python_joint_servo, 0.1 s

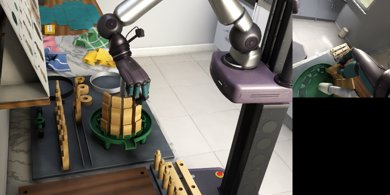R joints -4 42 20 80 23 75 -115, 484 232 194, -2 -1 -100, -60 80 0, 8, tips 14 34 125, 21 56 126, 8 57 125, -9 40 62, -21 38 55. Torso joints 752. Base. Camera 630 1134 791, -16 -83 -54, -99 14 7
arm.servo_j([-0.065, 0.725, 0.352, 1.392, 0.395, 1.300, -2.005])
arm.gripper.move(0.008)
arm.move_thumb(0.014, 0.034, 0.125)
arm.move_index(0.021, 0.056, 0.126)
arm.move_middle(0.008, 0.057, 0.125)
arm.move_ring(-0.009, 0.040, 0.062)
arm.move_little(-0.021, 0.038, 0.055)
torso.move(0.752)
base.move(0.000, 0.000, 0.000)

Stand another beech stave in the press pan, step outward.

arm.servo_j([-0.062, 0.695, 0.357, 1.376, 0.398, 1.339, -1.983])
arm.gripper.move(0.028)
arm.move_thumb(0.014, 0.023, 0.124)
arm.move_index(0.022, 0.069, 0.125)
arm.move_middle(0.008, 0.069, 0.125)
arm.move_ring(-0.010, 0.040, 0.063)
arm.move_little(-0.021, 0.038, 0.057)
